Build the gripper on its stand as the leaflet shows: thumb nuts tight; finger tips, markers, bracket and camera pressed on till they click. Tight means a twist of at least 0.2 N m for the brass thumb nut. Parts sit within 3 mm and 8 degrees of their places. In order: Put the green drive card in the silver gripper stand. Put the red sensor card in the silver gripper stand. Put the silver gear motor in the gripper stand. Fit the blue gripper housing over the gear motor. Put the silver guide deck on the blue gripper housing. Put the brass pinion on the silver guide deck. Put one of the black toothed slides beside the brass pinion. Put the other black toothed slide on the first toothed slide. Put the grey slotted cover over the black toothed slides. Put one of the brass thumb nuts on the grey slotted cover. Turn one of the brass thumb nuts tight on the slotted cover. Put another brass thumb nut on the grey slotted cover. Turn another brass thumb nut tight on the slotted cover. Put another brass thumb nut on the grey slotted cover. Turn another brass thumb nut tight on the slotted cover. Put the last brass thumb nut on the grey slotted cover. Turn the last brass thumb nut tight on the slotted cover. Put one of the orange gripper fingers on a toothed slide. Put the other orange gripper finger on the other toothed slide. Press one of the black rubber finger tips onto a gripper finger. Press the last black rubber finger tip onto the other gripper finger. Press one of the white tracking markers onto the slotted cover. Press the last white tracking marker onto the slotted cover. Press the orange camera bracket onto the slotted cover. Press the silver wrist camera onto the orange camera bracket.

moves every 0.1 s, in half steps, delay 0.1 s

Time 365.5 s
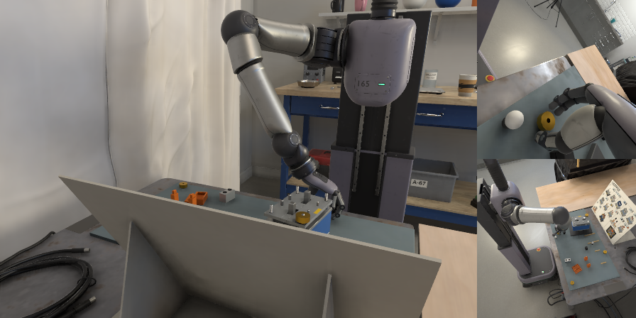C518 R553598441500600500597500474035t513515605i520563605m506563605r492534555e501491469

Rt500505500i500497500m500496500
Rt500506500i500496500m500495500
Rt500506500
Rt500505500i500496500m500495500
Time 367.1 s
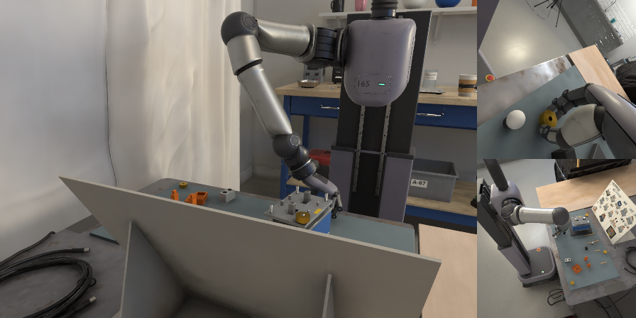C518 R553599441500600500597500474018t513525604i520556605m505555605r492534551e501491469

hold
R502496500r500501498
R502482498
R500464498500496500500e508462500
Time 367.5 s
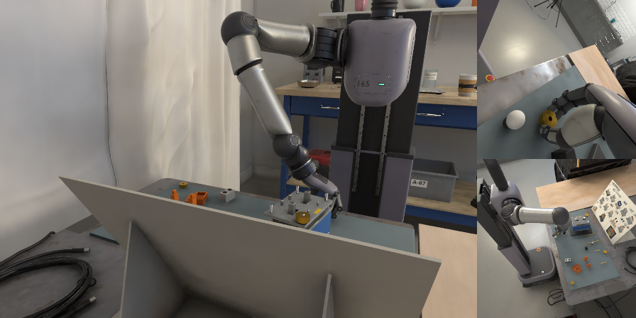C518 R553599441500600500597500474019t513525604i520556605m505555605r492534549e501491469

R496438491500488500500e519434496
R489420482500476500500t499510497r500501499e532416492
R476408467500456500500e548410483
R463406452500434500500t500511497i499493498e561418474
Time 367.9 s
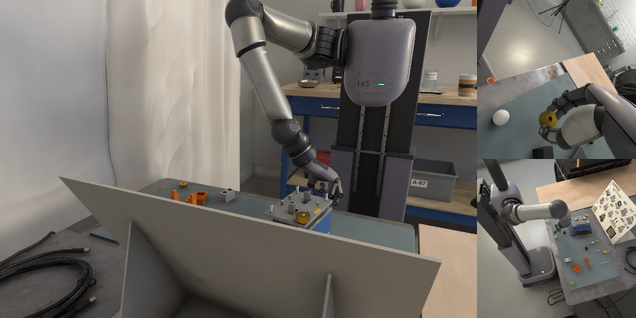C518 R552588439500600500599500483019t513525604i520556605m505555605r492535548e504482468

R450410437500414500500t500513497i499492498m500494498r500501499e565442462
R443416429502402502500t501515496m500493498
R440420424502396502500i499492498
R440424426502398502500
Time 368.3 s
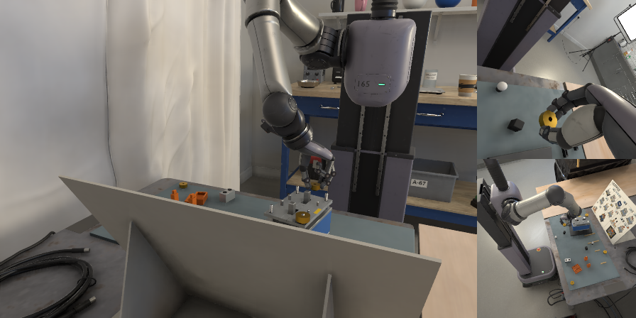C518 R542572428500600499594500534018t512525604i520556605m505555605r492536547e514470463

R446438434502408500500i499491497
R456454444502424500500
R475484464500450500500
R488508481500474502500
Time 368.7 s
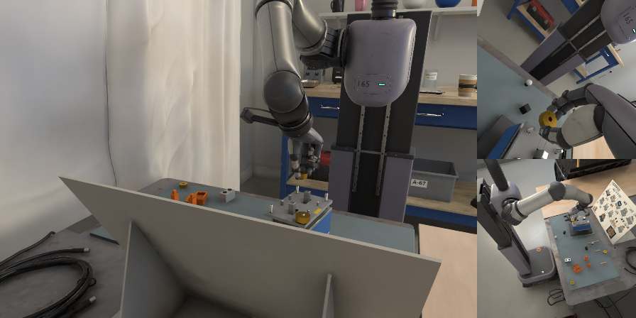C518 R533562417500600500564500577018t512525604i520555605m505554605r492536547e522473455

R497514495t501513496i499493498m500494498
R500508500500496500500t501510497i499495498m500495498
hold
hold
